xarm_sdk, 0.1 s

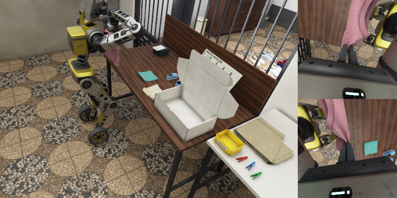R 212 -85 1087, 9 10 -99, 100 2 9, 2. L 207 115 1087, 9 -10 -99, -100 -3 -9, 7. Base. Camera -378 -1591 1824, 41 64 -64, 87 -48 8
right.set_servo_cartesian([211.7, -85.1, 1087.2, 174.9, -5.9, 91.6])
right.set_gripper_position(15)
left.set_servo_cartesian([207.0, 115.0, 1087.3, -174.9, -5.9, -88.9])
left.set_gripper_position(55)
base.move(0.0, 0.0, 0.0)

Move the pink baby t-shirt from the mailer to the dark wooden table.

right.set_servo_cartesian([211.7, -85.1, 1065.2, 174.9, -5.8, 91.6])
right.set_gripper_position(2)
left.set_servo_cartesian([207.0, 115.0, 1065.3, -174.9, -5.8, -89.0])
